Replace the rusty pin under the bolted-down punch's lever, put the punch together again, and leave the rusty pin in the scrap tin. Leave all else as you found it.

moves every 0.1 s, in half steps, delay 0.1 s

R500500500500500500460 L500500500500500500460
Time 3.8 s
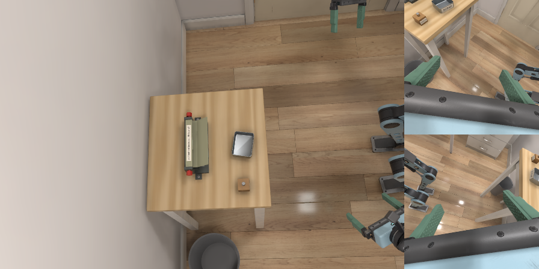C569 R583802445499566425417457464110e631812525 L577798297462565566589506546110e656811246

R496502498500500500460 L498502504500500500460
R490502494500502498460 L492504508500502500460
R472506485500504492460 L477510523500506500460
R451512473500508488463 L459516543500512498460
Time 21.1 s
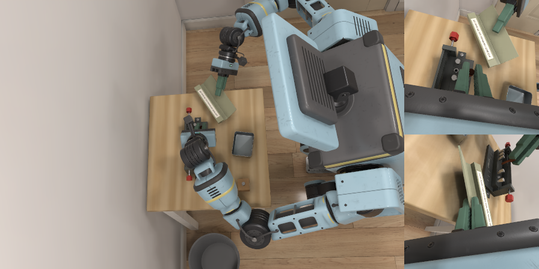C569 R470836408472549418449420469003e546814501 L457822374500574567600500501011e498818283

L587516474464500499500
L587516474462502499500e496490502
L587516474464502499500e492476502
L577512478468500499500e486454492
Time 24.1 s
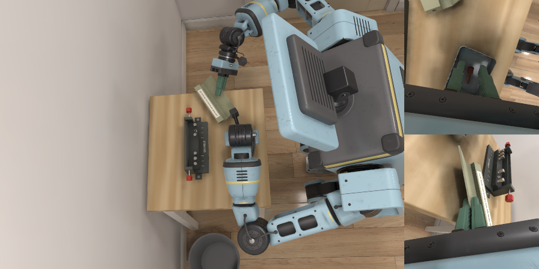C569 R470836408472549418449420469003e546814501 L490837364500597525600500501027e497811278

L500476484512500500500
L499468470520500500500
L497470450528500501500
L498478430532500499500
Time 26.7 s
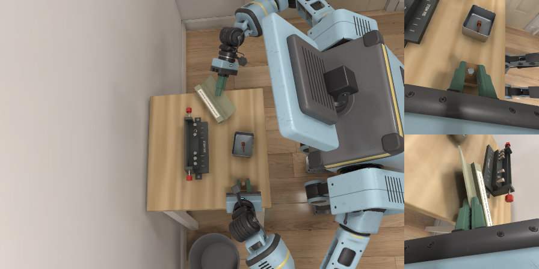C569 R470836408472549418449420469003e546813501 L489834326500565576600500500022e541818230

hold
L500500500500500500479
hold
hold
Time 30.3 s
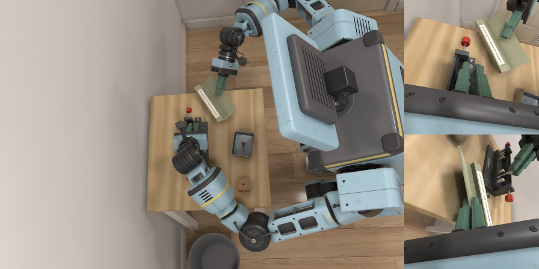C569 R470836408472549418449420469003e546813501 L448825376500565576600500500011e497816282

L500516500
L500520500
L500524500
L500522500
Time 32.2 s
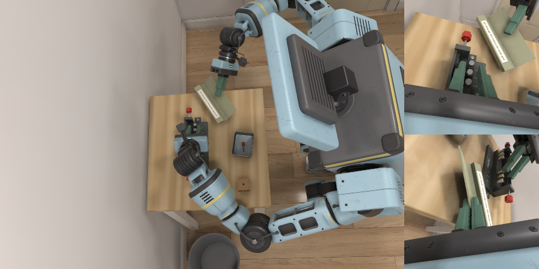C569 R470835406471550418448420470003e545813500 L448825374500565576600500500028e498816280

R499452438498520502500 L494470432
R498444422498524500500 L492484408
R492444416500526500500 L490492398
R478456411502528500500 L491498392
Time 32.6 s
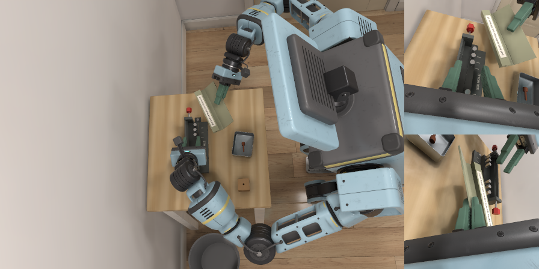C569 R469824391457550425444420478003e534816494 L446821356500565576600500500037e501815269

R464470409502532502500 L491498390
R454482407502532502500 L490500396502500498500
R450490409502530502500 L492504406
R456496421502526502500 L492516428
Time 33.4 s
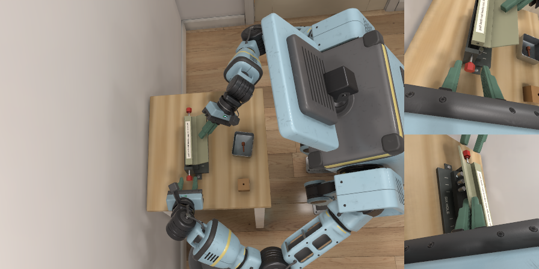C569 R455820362435552445441420494003e506827459 L443825327500564577600499500037e509815255

R500506500 L500504500
R500502500
hold
hold
hold
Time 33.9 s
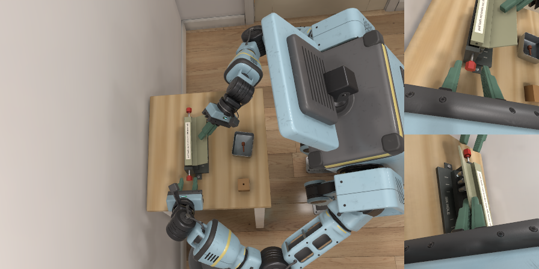C569 R455821362434552445441419494003e507828459 L443826327500564577600499500037e509816255

R500500500
R500502500
R502506500
R502510500500500502500
R500512500498500502500
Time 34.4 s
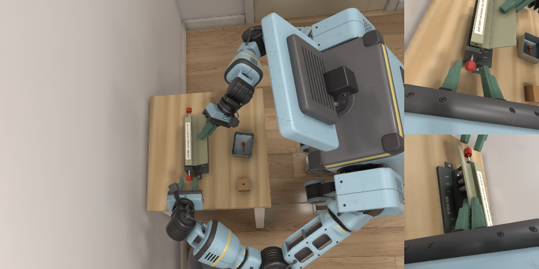C569 R455822362434552445441419494003e507828459 L443826327500564577600499500037e509816255

R500510498496500502500
R500512500494502502500
R500514500492500502500
R496512502494500500500
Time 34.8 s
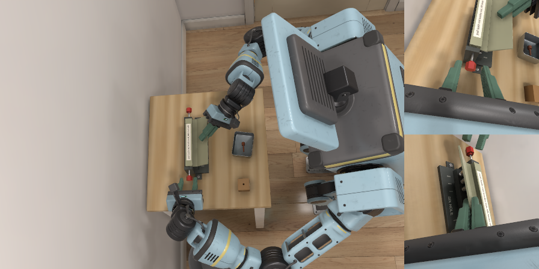C569 R455826361434549443442419498003e510831460 L443826327500564577600499500037e509816255

R494510502
R496508500
R496508502
hold
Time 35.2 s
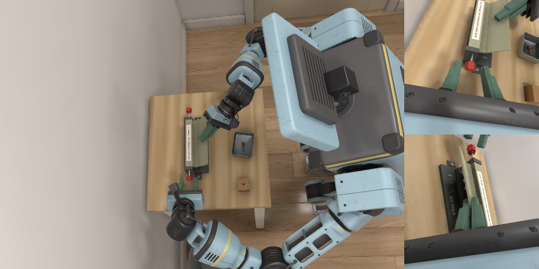C569 R455827361434549443441419499003e511832460 L443826327500564577600499500037e509816255

hold
R496502500500500500519
hold
hold
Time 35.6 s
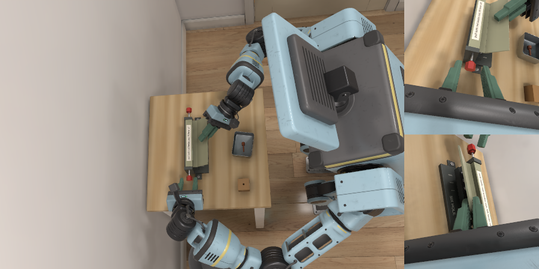C569 R454828362434548443442419499021e511832460 L443826327500564577600499500037e509816255

hold
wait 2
R504498504
R510494508
R520486516
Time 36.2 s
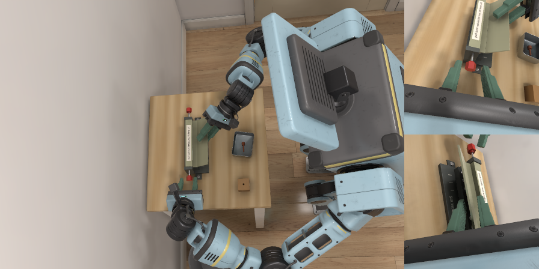C569 R455828362434548443442419499022e511832461 L443826327500564577600499500037e509816255

R529480525500500498514
R529476533498498492500
R523478541496498486500
R509482546495496476500
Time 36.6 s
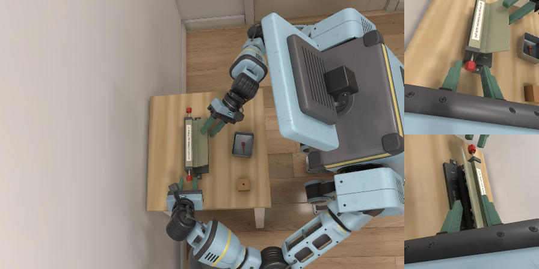C569 R460823368436550442438421499036e513829468 L443826327500564577600499500037e509816255

R497486548493496468500
R489486550491496466500
R487488548491496466500
R481494544491494464500e501468524
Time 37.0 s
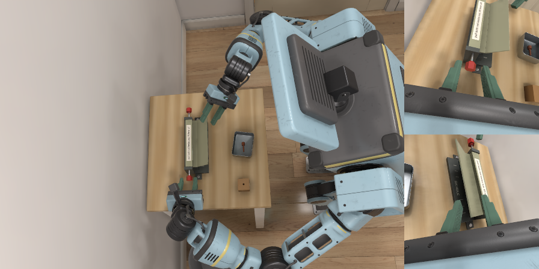C569 R460820379450560437422437501036e515822475 L443826327500564577600499500037e509816255

R477500537491494464500
R471506531491496464500
R467512525491496464500
R463512521491496464500 L500502502
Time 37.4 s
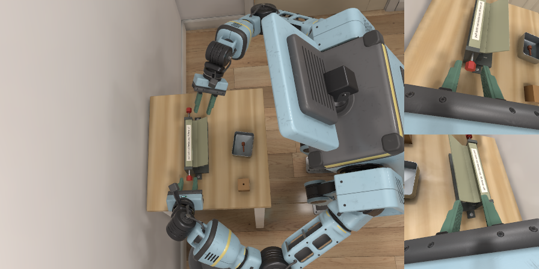C569 R454821386470567432408461502036e513819476 L443826327500564577600499500037e509816255

R463514521491496464500 L500506502
R463514523491496466500 L500512504
R468516519493496468500 L500514508498500500500
R474520513495496474500 L500518510
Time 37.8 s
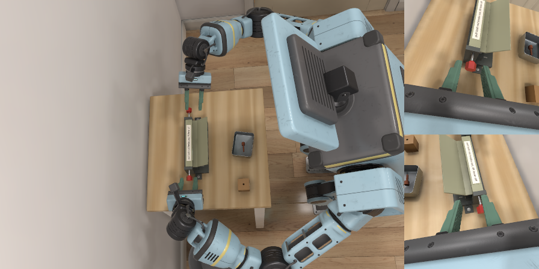C569 R446823391490567427401486501036e508817471 L443828328500564577600499500037e509817256

R482526508494498480500 L500518508
R490532500496498488500 L500514506
R496534496498500492500 L500506504
R498526494 L500504502
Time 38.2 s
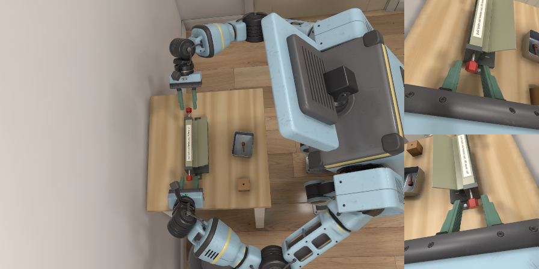C569 R443829392501566425400500499036e507819467 L443831330500565576600499500037e510818256

R498516498 L500502500
R500506500500500500500
R500502500
hold
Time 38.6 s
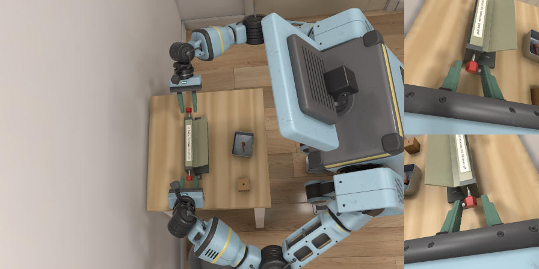C569 R442832392501565424400501499036e507820467 L443831330500565576600499500037e510818256

hold
R500500500500500500464 L500500500500500500464
hold
hold
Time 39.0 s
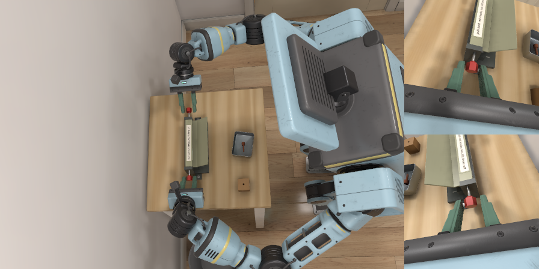C569 R442832392502565424400501499021e507820467 L443831330500565576600499500020e510818256

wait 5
R500500498 L500500502
R500500496 L500500504
R500498488 L500500512
R500498480 L500500520
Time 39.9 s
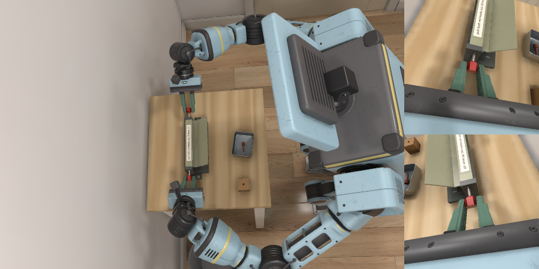C569 R443832391502566424400501499019e507820467 L443831330500565576600499500020e510818256

R501498474 L499498526
R501498472 L499498526
R501500478498498502500 L500500520
R500500486 L500500512
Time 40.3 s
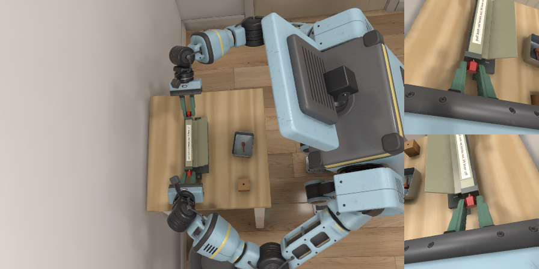C569 R443832387502566425400501499019e506820464 L443831334500565576600499500020e508818259

R500500494 L500500504
R500500500 L500500500
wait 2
R500500502500500500516 L500500498500500500516
hold
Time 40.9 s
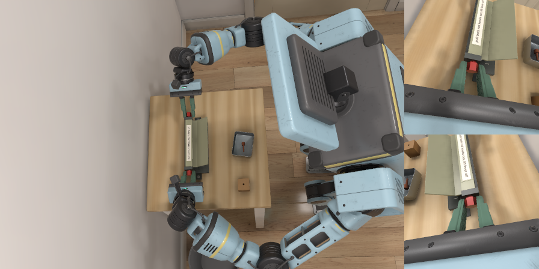C569 R443832387502565424400501498019e506820464 L443831334500565576600499500020e508818259

hold
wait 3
R500498502 L500498500
R500492504 L500494496
R500482512 L500482486
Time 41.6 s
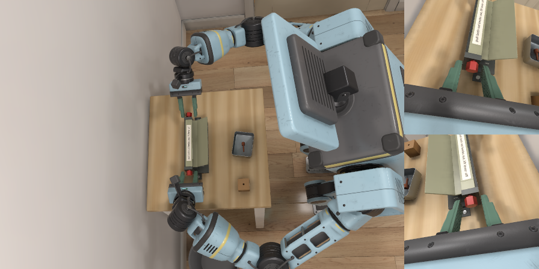C569 R443832387502565424400501498035e506820465 L443831334500565576600499500036e508818258

R501470522500500500534 L503468478500500500534
R505454532 L505452468
R509440538 L507442464
R509440536 L509444466
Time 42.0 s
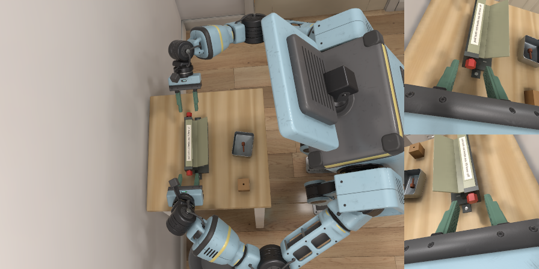C569 R443826392502565424400501498054e506817467 L443825330500565576600499500054e508815256

R507450528 L507452472
R504468518 L504470482
R502484510 L502484490
hold
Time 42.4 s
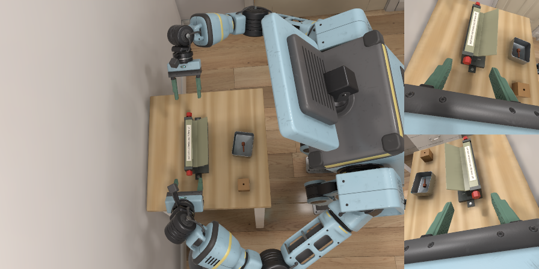C569 R444815398501565424400500499069e506812470 L445815324500565576600499500070e509810253

hold
hold
hold
hold
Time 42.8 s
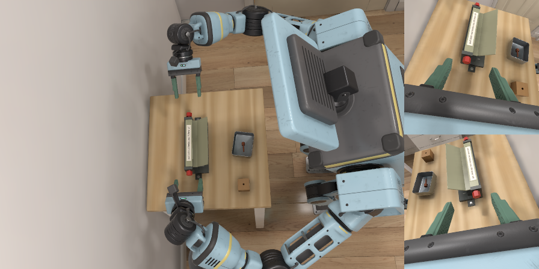C569 R444814398502565424400501498069e506812471 L445814323500565576600499500070e509810253

hold
hold
hold
hold
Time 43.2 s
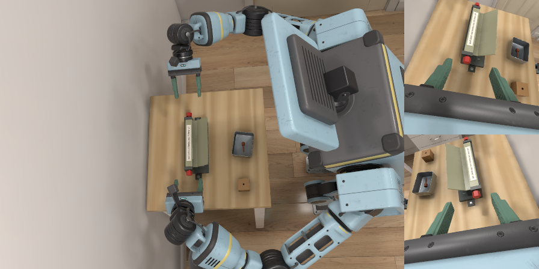C569 R444815398502565424400501498069e506812471 L445814323500565576600499500070e509810253

hold
hold
hold
hold
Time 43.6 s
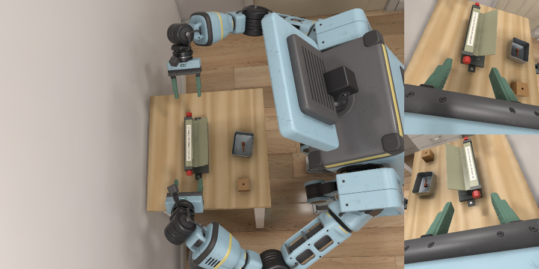C569 R444815398502565424400501498069e506812471 L445814323500565576600499500070e509810253

done
